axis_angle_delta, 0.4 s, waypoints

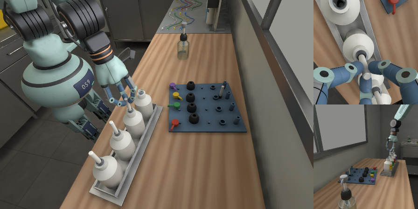R 426 -192 207, 17 -3 -98, 56 -82 12, 10, tips 0 -12 147, 11 6 147, -12 7 146. Base. Camera 642 -504 556, -23 64 -73, 97 23 -10

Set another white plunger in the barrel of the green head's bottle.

position: 0.3 0.3 2.4; rotation: -0.54 -0.84 0.02 0.1; gripper: 2.6; thumb: 0.0 -0.8 0.0; index: 0.7 0.4 0.0; middle: -0.6 0.4 0.0
